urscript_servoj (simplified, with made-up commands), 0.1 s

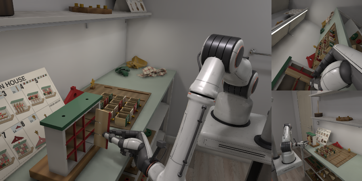R joints -68 57 101 -116 116 -142, 509 342 972, 100 1 8, 2 -99 -12, 0, tips 21 51 177, 24 70 177, 9 64 89, -14 61 79, -31 60 72. Torso joints 568. Base. Camera 232 948 1427, 27 -88 -38, -94 -32 7
servoj([-1.1851, 0.9957, 1.7603, -2.0182, 2.0236, -2.4723])
rq_move(255)
set_thumb([0.021, 0.051, 0.177])
set_index([0.024, 0.070, 0.177])
set_middle([0.009, 0.064, 0.089])
set_ring([-0.014, 0.061, 0.079])
set_little([-0.031, 0.060, 0.072])
set_torso([0.568])
set_base([0.000, 0.000, 0.0000])

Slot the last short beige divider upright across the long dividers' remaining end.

servoj([-1.1766, 1.0003, 1.7502, -2.0249, 2.0212, -2.4773])
set_thumb([0.025, 0.072, 0.170])
set_index([0.026, 0.060, 0.173])
set_little([-0.030, 0.060, 0.072])
set_base([0.000, 0.000, 0.0001])
